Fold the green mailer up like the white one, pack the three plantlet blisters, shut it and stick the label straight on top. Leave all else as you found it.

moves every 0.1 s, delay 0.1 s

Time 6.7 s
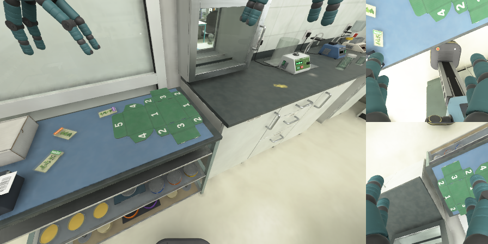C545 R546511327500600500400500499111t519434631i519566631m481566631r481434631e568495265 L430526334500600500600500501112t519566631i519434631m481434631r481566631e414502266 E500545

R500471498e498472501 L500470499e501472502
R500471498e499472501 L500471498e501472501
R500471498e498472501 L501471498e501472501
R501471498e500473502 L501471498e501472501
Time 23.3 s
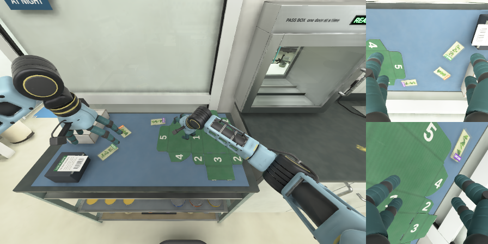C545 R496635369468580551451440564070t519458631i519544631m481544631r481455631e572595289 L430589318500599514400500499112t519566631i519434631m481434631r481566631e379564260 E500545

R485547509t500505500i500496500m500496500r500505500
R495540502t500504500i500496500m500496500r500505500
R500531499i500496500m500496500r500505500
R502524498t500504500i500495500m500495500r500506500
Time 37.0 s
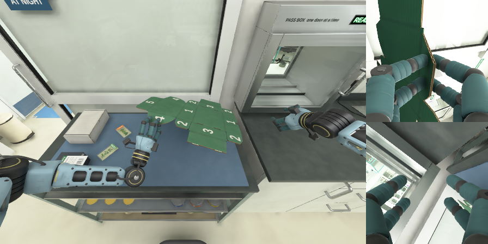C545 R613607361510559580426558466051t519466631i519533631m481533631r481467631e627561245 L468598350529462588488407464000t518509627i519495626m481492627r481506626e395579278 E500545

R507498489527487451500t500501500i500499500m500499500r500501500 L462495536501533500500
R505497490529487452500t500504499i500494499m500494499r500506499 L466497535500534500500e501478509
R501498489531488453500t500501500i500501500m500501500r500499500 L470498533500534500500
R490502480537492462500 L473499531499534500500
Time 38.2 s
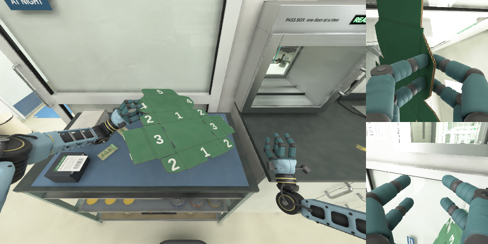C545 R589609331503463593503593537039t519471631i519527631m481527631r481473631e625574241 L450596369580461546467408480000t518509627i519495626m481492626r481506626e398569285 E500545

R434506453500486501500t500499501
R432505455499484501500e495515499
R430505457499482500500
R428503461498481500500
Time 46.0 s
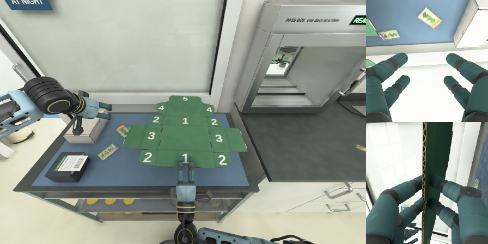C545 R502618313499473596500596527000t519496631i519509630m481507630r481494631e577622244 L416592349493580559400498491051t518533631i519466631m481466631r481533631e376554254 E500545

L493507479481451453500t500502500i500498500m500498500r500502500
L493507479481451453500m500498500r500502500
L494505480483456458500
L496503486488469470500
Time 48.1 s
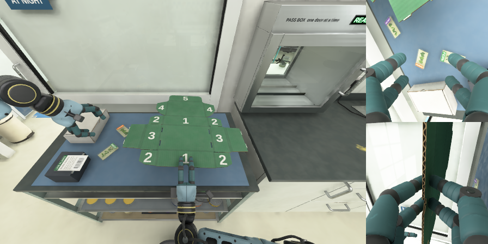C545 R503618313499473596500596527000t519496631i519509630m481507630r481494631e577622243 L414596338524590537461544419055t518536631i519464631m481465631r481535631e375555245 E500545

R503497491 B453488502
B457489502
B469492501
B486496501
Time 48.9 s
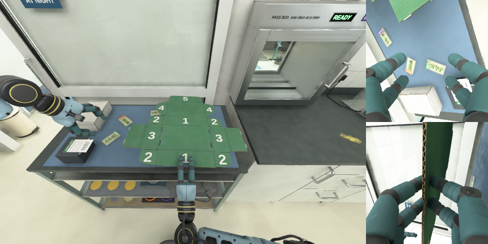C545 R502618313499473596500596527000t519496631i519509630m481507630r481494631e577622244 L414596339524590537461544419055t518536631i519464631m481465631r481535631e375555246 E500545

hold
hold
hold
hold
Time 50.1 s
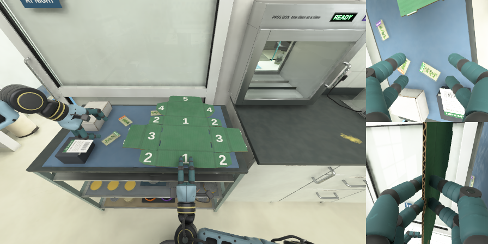C545 R502618313499473596500596527000t519496631i519509630m481507630r481494631e577622244 L414603341528588540486544412056t518536631i519464631m481464631r481536631e374556247 E500545

L504549511491453472500t500501500i500499500m500498500r500502500
L506547513490454471500
R501502498 L510542517488456470500t500501500i500498500
R499518494500500499500 L515533524484460468500t500501500
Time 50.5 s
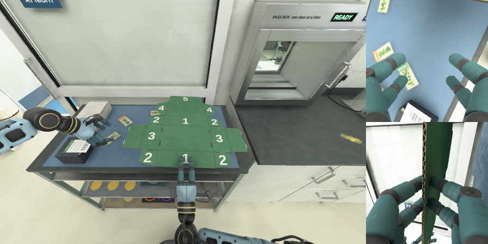C545 R503618313499474596500596526000t519496631i519509630m481507630r481494631e577622244 L415619345532583546544530415057t518537631i519463631m481463631r481537631e375559248 E500545

R497537489498500498500 L521525531481463466500t500501500m500499500r500501500
R496552484497499497500 L525519536479465464500e517515540
R496559483496499497500 L528516537478466463500t500501500i500499500m500499500r500501500e520515541
R498561488 L528515538478466462500
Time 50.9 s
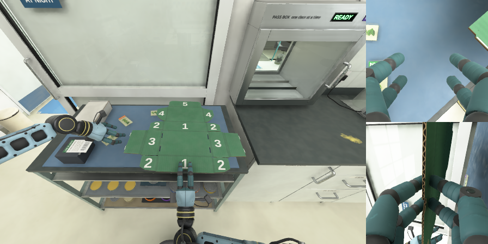C545 R502627310499475597502597525000t519496631i519509630m481507630r481494631e575623243 L420629354542578546580492440060t518538631i519462631m481462631r481538631e378564258 E500545

R499562494496500499500 L528515538478466462500t500501500m500499500r500501500
R500560498496500499500 L528515538478466462500
R500556500496500500500 L529515538478466462500t500501500i500499500m500499500r500501500
R501547498496500500500i500467478r500534474 L529515538478467462500
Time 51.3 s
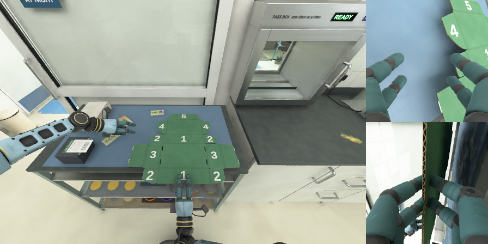C545 R501647308498479598504598521000t519496631i519509630m481507630r481494631e569624241 L429633366556569546582447479061t518539631i519462631m481461631r481538631e385570270 E500545

R501539496 L531516536479468464500t500501500i500499500m500499500r500501500
R501533494497500500500 L539523529484477474500m500499500
R501529494497500500500 L549530520491486485500
R501520495 L556534513
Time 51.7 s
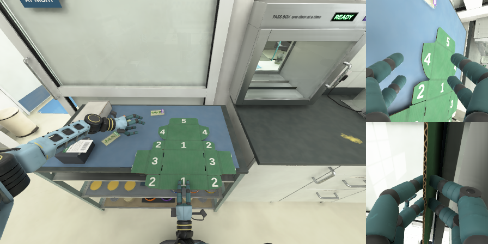C545 R501661307498482598504598518000t519496631i519509630m481507630r481494631e561624240 L439639378564556552556419519062t518539631i519461631m481461631r481539631e396579278 E500545

L559532509
R501504498 L556522506
L553511503
L550503500
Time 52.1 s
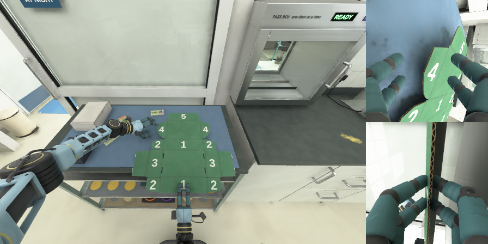C545 R501666306498483599504599517000t519496630i519509631m481507630r481495631e558624240 L456649382565554553550417524063t518540631i519461631m481461631r481539631e408587284 E500545

L546499499
L533499498
hold
L508499498
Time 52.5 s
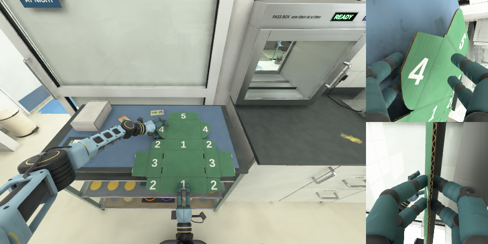C545 R500666306498484599504599517000t519496630i519509631m481507630r481495630e557624240 L470650383564554554550417524063t518540631i519461631m481461631r481539631e414587287 E500545

L503499499
hold
hold
hold
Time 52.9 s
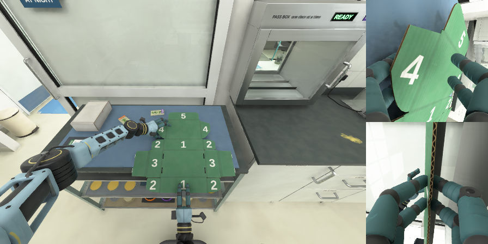C545 R501666306498484599504599516000t519496630i519509631m481507630r481495630e558624240 L472650383564555554550417524063t518540631i519461631m481461631r481539631e415587288 E500545

Rt500512494i500481491m500481490r500519490
R501500498t501500500i500501500m500499500r500499500
Rt500498500i500502500m500502500r500498500
R501500498t500496500i500504500m500504500r500496500
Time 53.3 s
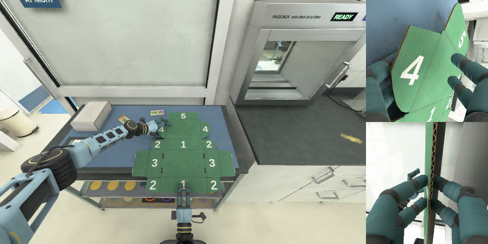C545 R501667306498484599504599516000t519495631i519511631m481509631r481493631e557624240 L472650383564554554550417524063t518540631i519461631m481461631r481539631e415587288 E500545

R501501492t500488499i500510499m500510499r500490499
R500501483499500501500t500496500i500502500m500502500r500498500
R500501467497500503500t500489500i500509500m500509500r500490500
R500500455493501504500i500505500m500506500
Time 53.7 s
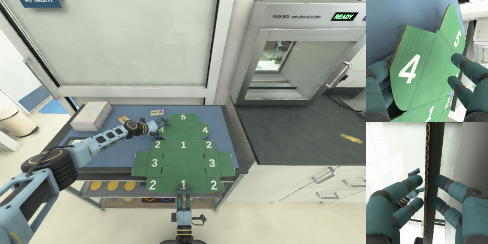C545 R501667303498484599504599516013t519487631i519516631m481515631r481487631e558625239 L472650383564555554550417524063t518540631i519461631m481460631r481539631e415587287 E500545

R500495456491501504500t500492500m500506500r500492500
R501486465488501505500t500496500i500503500m500504500r500495500
R507467480483501513500r500497500e541495484
R513450494477502524500t500497500i500503500m500503500r500496500
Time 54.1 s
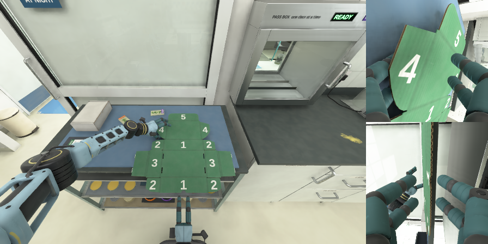C545 R501665291499495600499600505027t519478631i519522631m481521631r481479631e563625232 L472650383564554554550417524063t518540631i519461631m481460631r481539631e415587288 E500545

R517445509474505536500m500503500
R517449522474508543500t500495500i500504500m500505500r500495500
R515460532476512547500
R513468539479515548500t500495500i500506500m500505500r500495500
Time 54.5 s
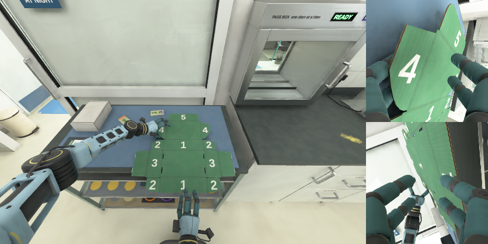C545 R505650294501525597462590477035t519474631i519525631m481525631r481474631e577622228 L472650383564554554550417524063t518540631i519461631m481460631r481539631e414588288 E500545

R512479545482519549500m500504500r500496500
R511488550484521549500t500495500i500506500m500506500r500495500 Lm500499500
R510497555487523546500m500504500r500496500
R509504559489523543500t500495500i500505500m500505500r500495500
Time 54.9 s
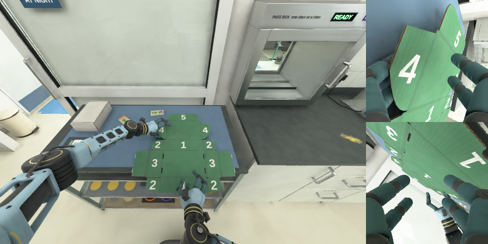C545 R509645308501546589418551474046t519469631i519531631m481531631r481470631e579622228 L472650383564554554550417524063t518540631i519461631m481460631r481539631e415588288 E500545

R508512564493522537500r500496500
R507518564496520531500t500496500i500505500m500505500r500495500
R505524550498515521500 Lm500501500
R504526531499510513500t500497500i500503500m500504500r500497500
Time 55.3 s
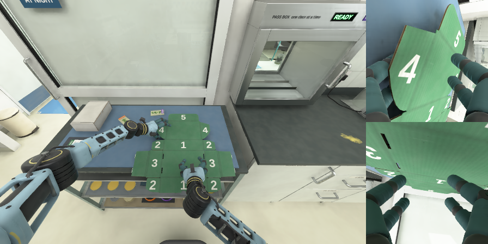C545 R511649328501554584401512494055t519464631i519536631m481535631r481465631e572624234 L472650383564555554550417524063t518540631i519461631m481459631r481539631e415587287 E500545

R502528514m500502500r500498500
R501526504
R501520500
hold
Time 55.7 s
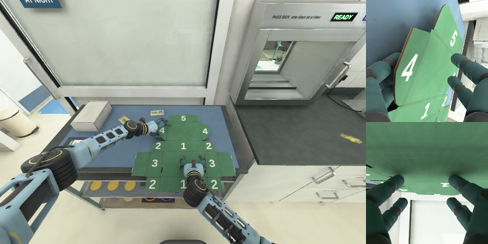C545 R511655334501554584400503500058t519462631i519536630m481538631r481463631e568624237 L472650383564554554550417524063t518540631i519461631m481459631r481539631e414588288 E500545

Ri500503501
hold
Ri500504502
Ri500505502 Lm500502500
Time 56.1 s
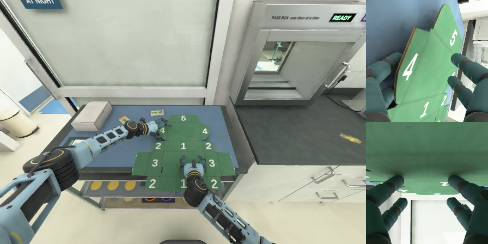C545 R511656335501553585400501500057t518462631i519535630m481538631r481462631e568624238 L472650384565554554550417524063t518540631i519461631m481459631r481539631e415588289 E500545

L502495495506502501500
Ri500506502 L504485485518506502500
Ri500507502 L507475475530509504500
L508467470538511505500m500503500
Ri500508502 L506467468540514506500
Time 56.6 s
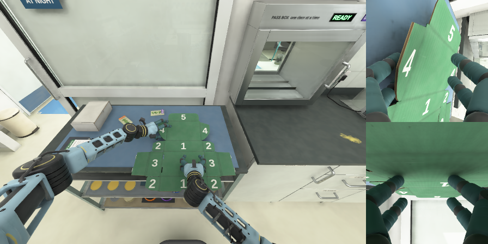C545 R511656335500553585400500500057t518462631i519535630m481538631r481462631e568624238 L473647380566547558553416509063t518540631i519461631m481458631r481539631e409590284 E500545

L503472468538517509500
Ri500509502 L501479467536520512500m500507500
Rt500500501i500510502 L499484467534522514500m500508500
Ri500510502 L498487467533523514500m500509500e493513474
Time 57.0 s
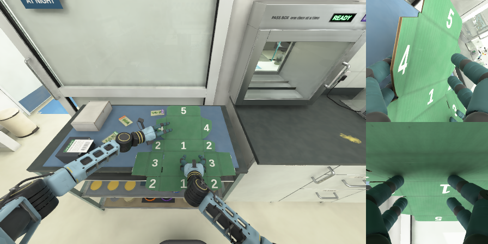C545 R511656335500553585400500500057t518462631i519535631m481538631r481462631e568624238 L475637370573528562558427465063t518540631i519461631m481456631r481539631e403599270 E500545

Ri500510502 L498490466532525514500e493508480
Rt501499500i500510501 L498494464532526514500m500508499
Ri500511501 L499497463531528514500
L500503460531525513500
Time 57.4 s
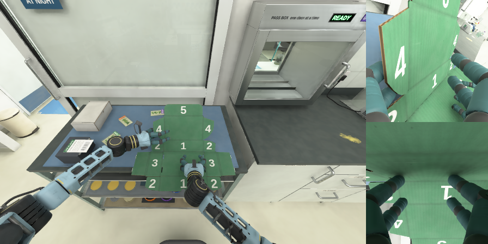C545 R511656335500553585400500500057t518463632i519536631m481538631r481462631e568624238 L474633359584521550554456428063t518540631i519460631m481459631r481539631e400603263 E500545

Ri500512501 L502510456533520511500m500506500
L504517452534514508500
Ri500513501 L506523451534508505500
L507527454532503502500e509521456
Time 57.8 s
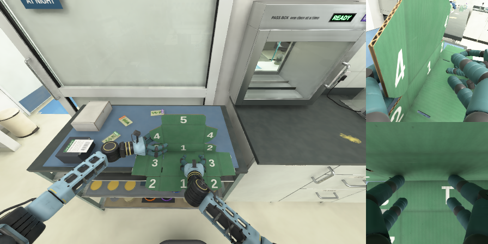C545 R511656335500553585400500500057t518463631i519536631m481538631r481462631e568624238 L475635345592518536537493408063t518540631i519460631m481460631r481539631e399606256 E500545

Rt501498499 L506529459528501500500
Ri500514500 L505525469520500500500
L503517482511500500500
Ri500514500 L501501504498500500500
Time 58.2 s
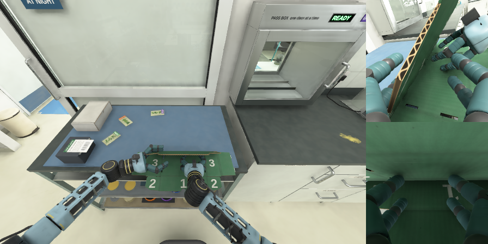C545 R511656336500553585400500500058t519462631i519536631m481538631r481462631e568624239 L476642331592508537535525409063t518540631i519460631m481461631r481539631e402612243 E500545

Ri500514500 L498482531482500500500
Ri500514500 L494469554466500500500
Rt500498501i500514500 L490467569453500500500m500502500
Ri500515500 L478474567454495504500
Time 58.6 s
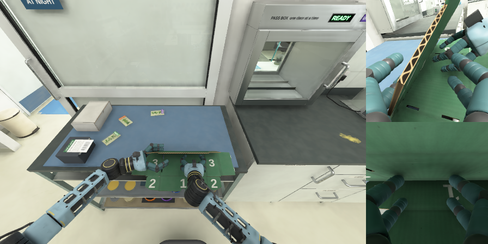C545 R511656336500553585400500500059t519462630i519537631m481538631r481462631e568624239 L476640336593512536534514407063t518540631i519460631m481464631r481539631e401610248 E500545

L461484554465487512500m500497500
R501514501492500495500 L450493533483485521500m500496500
R501515504480500495500 L447499513500491528500m500496500e465459499
R500515507469500495500 L457501496513505531500i500499500m500497500r500501500
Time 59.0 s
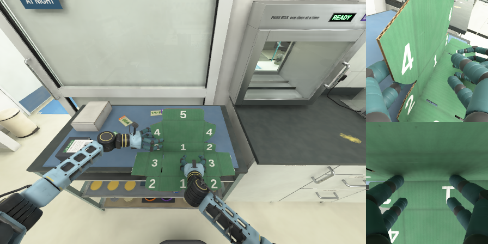C545 R511656335500554584400500500059t519462631i519538631m481538631r481462631e567624238 L466633353587535535543479412063t518540631i519460631m481463631r481539631e395598264 E500545

R500516509462500495500 L469502485520519533500
R499518509460500496500 L479502479523531534500t500501500
R500519509460500496500 L485502475524537534500m500499500r500501500
R500519509460500496500 L487502473525540534500t500502500i500499500m500498500r500502500
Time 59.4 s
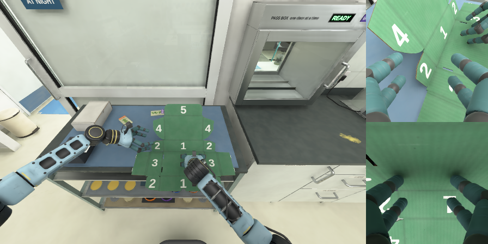C545 R512656338501579561400501500061t519461631i519539630m481538631r481462631e561624249 L454634350575557533534510407064t518540631i519460631m481460631r481540631e387588262 E500545

R500520509460500496500 L488502472525541534500
R499519507467500496500t500499500i500513502 L489502472524541534500i500498500
R500517503479500496500t500501500 L489501472524540534500
Rt500501500 L493502471524541534500t500501500m500499500r500501500
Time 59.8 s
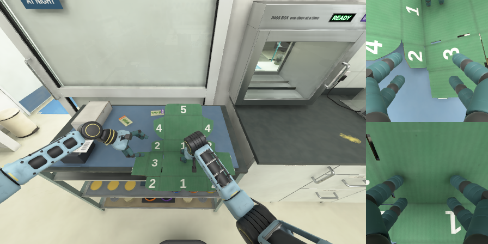C545 R512658340501598522400501500061t519461631i519538630m481538631r481462631e551617265 L450635340561576522483540410066t518542631i519459631m481459631r481541631e383582261 E500545

L499503471524542533500
Ri500514502 L508505470524542532500t500501500i500499500m500498500r500502500
R500514498 L517506471523543531500t500501500
Rt500502500i500514502 L523507472523543530500t500501500i500498500
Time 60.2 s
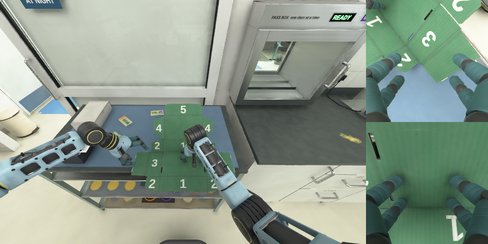C545 R511658340501599513400501500061t519461631i519538630m481538631r481462631e549615268 L448636331539589522432544441068t518542631i519458631m481458631r481542631e381578258 E500545

L526508472523543530500t500501500
L527508472523543530500t500502500m500499500r500501500e509509511
L527509471523543530500t500501500
Ri500515502 L527508472523543530500t500501500i500498500m500498500r500502500
